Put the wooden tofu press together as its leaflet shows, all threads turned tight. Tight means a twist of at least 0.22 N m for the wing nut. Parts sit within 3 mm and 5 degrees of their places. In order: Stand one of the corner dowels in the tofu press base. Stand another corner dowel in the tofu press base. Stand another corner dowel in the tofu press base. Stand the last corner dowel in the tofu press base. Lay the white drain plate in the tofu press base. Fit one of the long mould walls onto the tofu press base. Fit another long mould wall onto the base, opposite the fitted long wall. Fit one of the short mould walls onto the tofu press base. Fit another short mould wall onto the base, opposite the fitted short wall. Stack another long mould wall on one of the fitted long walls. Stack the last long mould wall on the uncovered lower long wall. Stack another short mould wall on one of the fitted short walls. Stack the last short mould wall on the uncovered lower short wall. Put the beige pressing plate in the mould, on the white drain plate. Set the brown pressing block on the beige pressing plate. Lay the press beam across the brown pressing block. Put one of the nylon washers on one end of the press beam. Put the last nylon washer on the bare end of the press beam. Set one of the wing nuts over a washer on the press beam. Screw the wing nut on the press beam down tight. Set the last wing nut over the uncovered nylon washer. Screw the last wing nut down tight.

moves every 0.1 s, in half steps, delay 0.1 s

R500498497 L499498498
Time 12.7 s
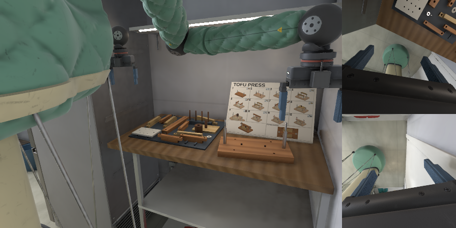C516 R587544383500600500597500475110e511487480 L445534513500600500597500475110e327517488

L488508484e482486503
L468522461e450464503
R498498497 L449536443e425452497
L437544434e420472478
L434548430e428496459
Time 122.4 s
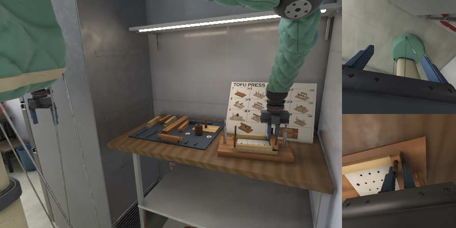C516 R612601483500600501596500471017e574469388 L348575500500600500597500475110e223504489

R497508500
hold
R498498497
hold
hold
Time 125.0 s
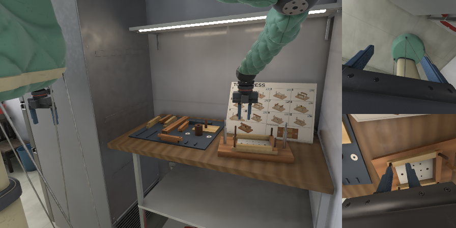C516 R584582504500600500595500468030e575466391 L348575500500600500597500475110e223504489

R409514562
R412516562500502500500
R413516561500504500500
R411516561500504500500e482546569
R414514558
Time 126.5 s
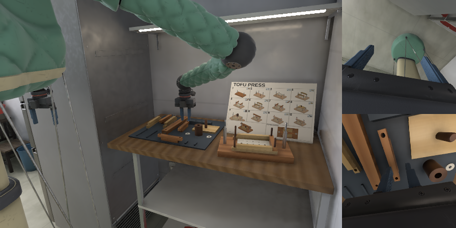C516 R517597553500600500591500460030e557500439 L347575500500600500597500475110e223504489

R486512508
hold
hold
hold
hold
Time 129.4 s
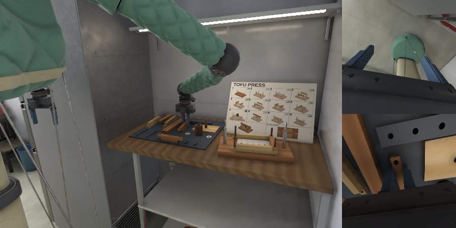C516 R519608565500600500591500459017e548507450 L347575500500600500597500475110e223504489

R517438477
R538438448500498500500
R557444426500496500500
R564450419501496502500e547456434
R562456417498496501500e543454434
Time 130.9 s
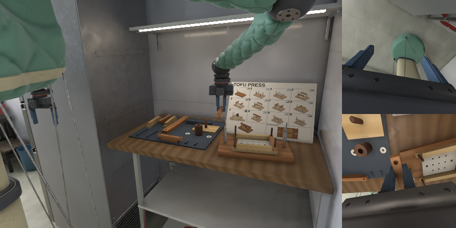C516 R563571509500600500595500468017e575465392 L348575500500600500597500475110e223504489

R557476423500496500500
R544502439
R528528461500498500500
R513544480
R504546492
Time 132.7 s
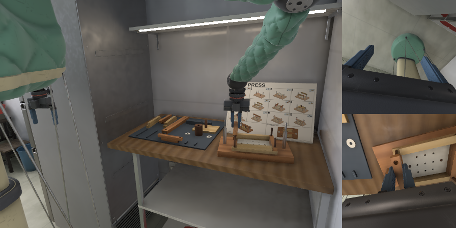C516 R574588495500600500596500471017e575465388 L348575500500600500597500475110e223504489

hold
R499494498
hold
R499496498
R499498498
R497500500
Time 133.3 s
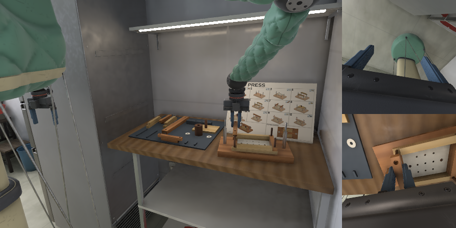C516 R574588495500600500596500471017e575465388 L348575500500600500597500475110e223504489

R497502500
R499504498
R499504498
R499504498503500500500
hold
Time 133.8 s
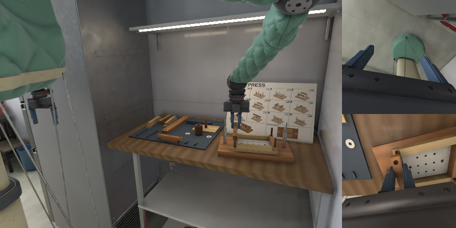C516 R574590495500600500596500471017e575466389 L348575500500600500597500475110e223504489

hold
hold
R494510499499502498500
R494526499
R494534499503502498500
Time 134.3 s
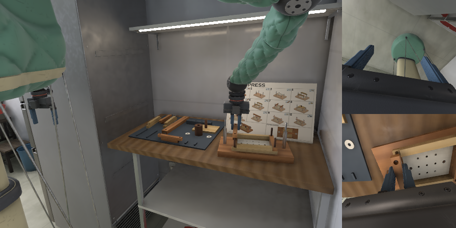C516 R574592495500600501595500470017e575466389 L347575500500600500597500475110e223504489

R496530498508500497500
R496522498
R498512497504500499500
hold
R499498498500500500500
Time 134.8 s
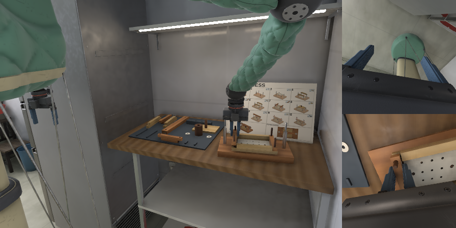C516 R574599495501600504595500470017e574470390 L348575500500600500597500475110e223504489

R497496500
R497496500498500501500
R499498498496500501500
R499502498496500501500
R499508498496500501500
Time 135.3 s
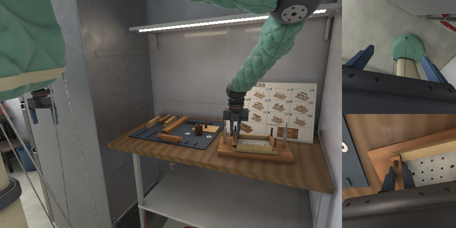C516 R574599495501600502595500470017e574470390 L348575500500600500597500475110e223504489

R500510500496500501500
R500510500
R499510498
R498506497
R498502497
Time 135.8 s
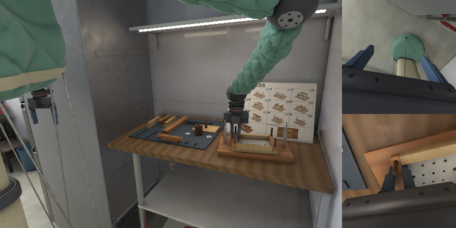C516 R574603495500600500595500470017e574473393 L348575500500600500597500475110e223504489

hold
hold
R497498500500500500513
hold
hold
hold
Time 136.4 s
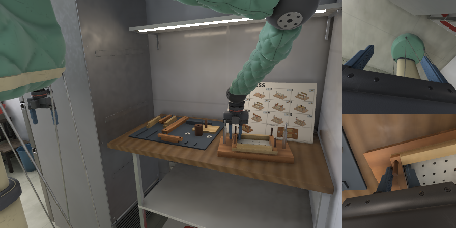C516 R574603495500600500595500470030e574474393 L348575500500600500597500475110e223504489

R499480498
R499452498
R499426498
R494414499
R484414509
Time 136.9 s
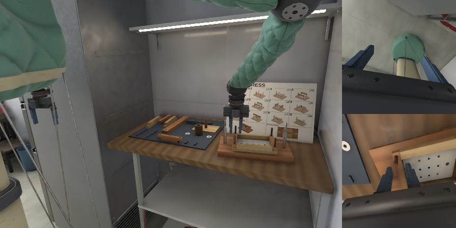C516 R574591495500600500595500470030e575467389 L348575500500600500597500475110e223504489

R469424529500502500500
R449448549
R433484564500502500500e496536554
R423506574
R423514577500502500500
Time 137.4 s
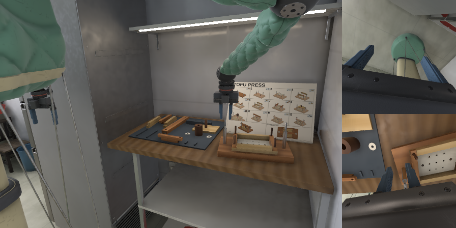C516 R562581507500600500595500468030e575467393 L347575500500600500597500475110e223504489

R421516575500504500500
R420516574
R420514574500502500500
R423514574500502500500
R420516576500504500500e467554588
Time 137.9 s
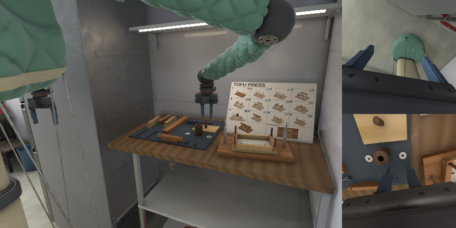C516 R543586527500600500594500466030e571482410 L348575500500600500597500475110e223504490

R420518576e465550590
R423516577502502499500
R423516574502502499500
R422514575502504499500
R423514571
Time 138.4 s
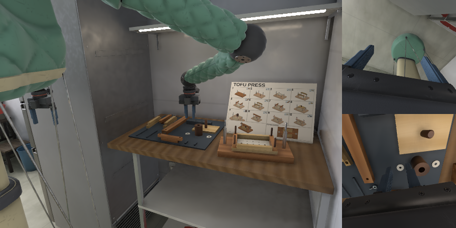C516 R522591548500600500593500464030e562495432 L347575500500600500597500475110e223504489

R423516574500502500500e444540591
R423516574500502500500e441536591
R423516574e438534587
R422518575502502499500e433534587
R429516569502504499500
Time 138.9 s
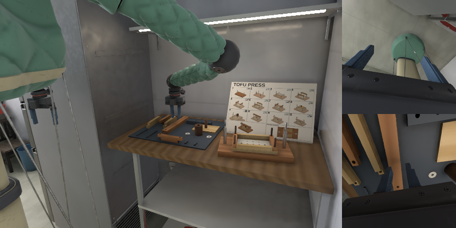C516 R502596568500600499592500462030e549504452 L347575500500600500597500475110e223504489

R444516553
R463512534
R484504512
R498498501
R502498496501500502500
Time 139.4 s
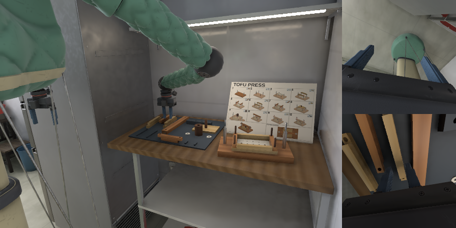C516 R491600578501600500592499460030e537509465 L347575500500600500597500475110e223504489

hold
hold
hold
hold
R503498498
R503498498
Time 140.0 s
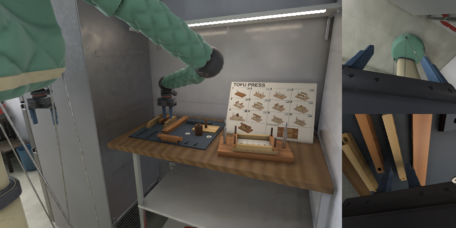C516 R491600578500600500592500460030e538510465 L347575500500600500597500475110e223504489

hold
hold
R500514497
R500530497
R500536497
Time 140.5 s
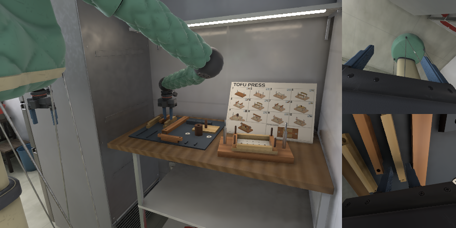C516 R492603578500600500592500460030e537510465 L347575500500600500597500475110e223504489

R503530498
R502518496
R500506497
hold
hold
R500496497500500500470
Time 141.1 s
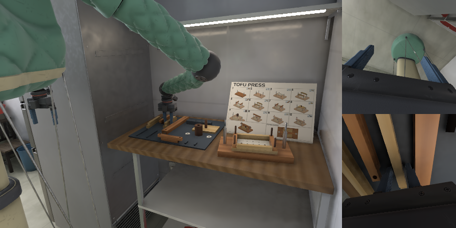C516 R492608578500600500592500460030e535513465 L347575500500600500597500475110e223504489

hold
hold
hold
R502492499
R502468496
R507442492500502500500e517476502
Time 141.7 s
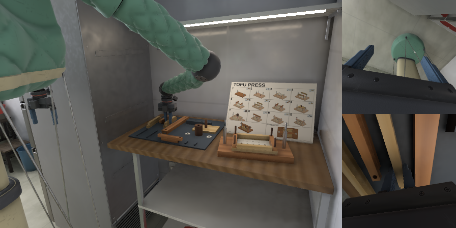C516 R492608578500600500592500460017e535513465 L347575500500600500597500475110e223504489

R528434471500512500500e535470480
R556442447500524500500e548474454
R574462428500534500500e552480433
R582476420500536500500e550482427
R582484417498536501500e547482424
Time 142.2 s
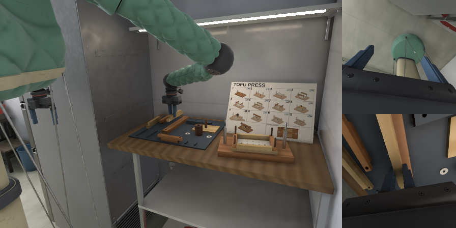C516 R502595569501600500585500447017e546506454 L347575500500600500597500475110e223504489

R582484420498538501500e544480423
R582484420500538500500e543476424
R583482421500538500500e540472424
R589482425500538500500e535470428
R593482431500540500500e530468434
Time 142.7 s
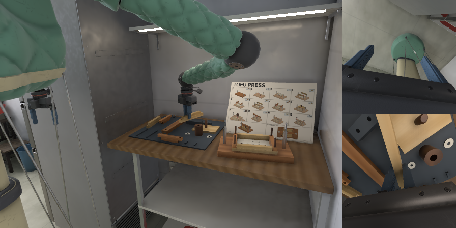C516 R523591548500600500562500421017e560499432 L347575500500600500597500475110e223504489

R593484441500538500500e526468445
R601480448500540500500
R601482458500538500500
R609482465500538500500
R608482473500538500500
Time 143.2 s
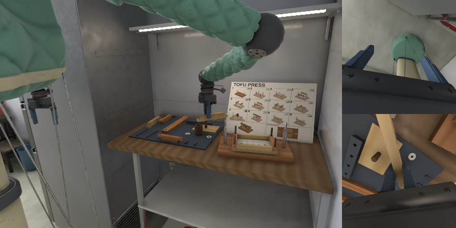C516 R550587533500600500530500404017e568489415 L348575500500600500597500475110e223504489

R611480478499538498500
R609480482499536498500
R609480482502536499500e506486501
R609482482502538499500e504488505
R609480485500538497500e501494512
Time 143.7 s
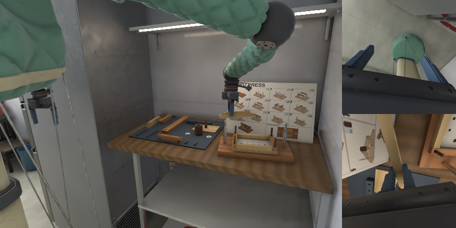C516 R579583527499600500496500400017e570484409 L348575500500600500597500475110e223504489

R595486486499532498500
R576490487502524499500
R542492493502514499500
R514494495
hold
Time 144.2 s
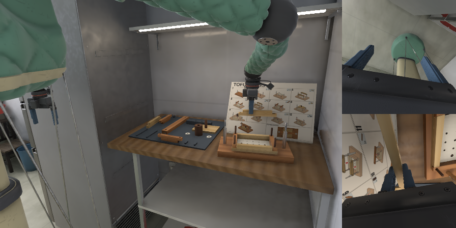C516 R602581524500600500470500404017e571482409 L348575500500600500597500475110e223504489

hold
hold
hold
R497496500
R496494501
hold
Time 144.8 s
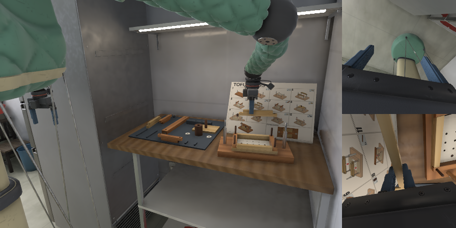C516 R602581524500600500471500404017e571482409 L348575500500600500597500475110e223504489

R496494498
hold
hold
R490492480
R480490460
R469496436
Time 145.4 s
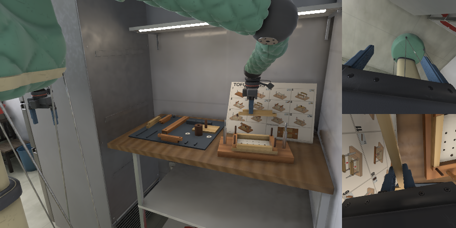C516 R601581523500600500471500404017e571481407 L348575500500600500597500475110e223504489

R458502422
R454506414
R456508416500502503500
R463512432
R474514452
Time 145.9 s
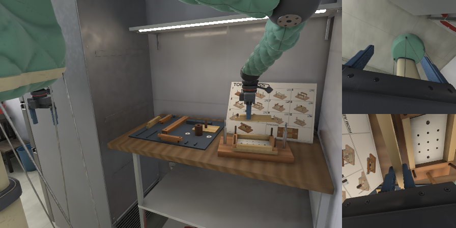C516 R591582504500600501470501405017e574471390 L347575499500600500597500475110e223504489

R486508475
R493502490
hold
hold
hold
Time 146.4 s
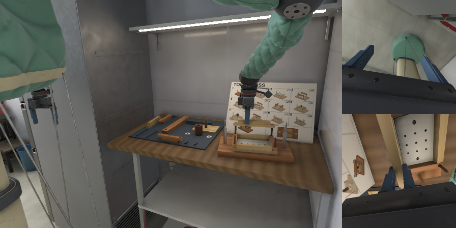C516 R588585497499600500470500405017e574468387 L348575500500600500597500475110e223504489

hold
R497496500500498500500
R498496501
R500498500
R499502498
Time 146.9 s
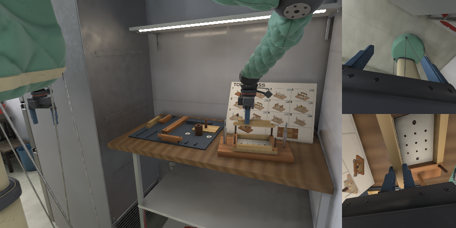C516 R588585497499600500471500404017e574469387 L348575500500600500597500475110e223504489

R496504498
R496506498
hold
hold
hold
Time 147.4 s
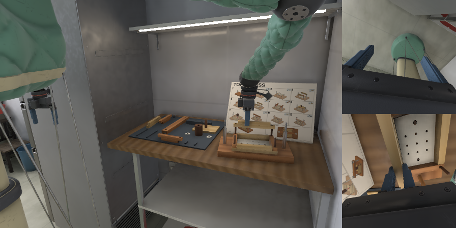C516 R588587497499600500471500404017e574470387 L348575500500600500597500475110e223504489

R497510500
R497526500
R496536498
R499532498e496522521
R499524498
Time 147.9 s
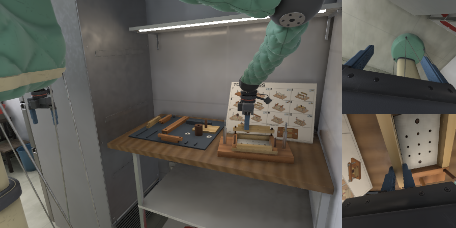C516 R588593497499600500471500404017e574473389 L348575500500600500597500475110e223504489

R497514500
hold
hold
hold
hold
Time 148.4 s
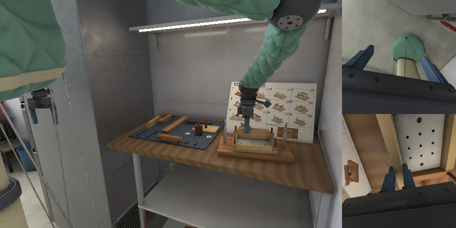C516 R588596497499600500471500404017e573474390 L347575500500600500597500475110e223504489

R498500497500498500513
hold
hold
hold
R499490498
R497464500
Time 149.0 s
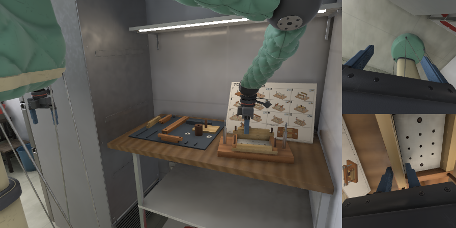C516 R588596497499600500471500404030e573474390 L348575500500600500597500475110e223504489

R494438502
R472430516502492499500
R447440533500482500500
R425470550500474500500
R411498561500470500500
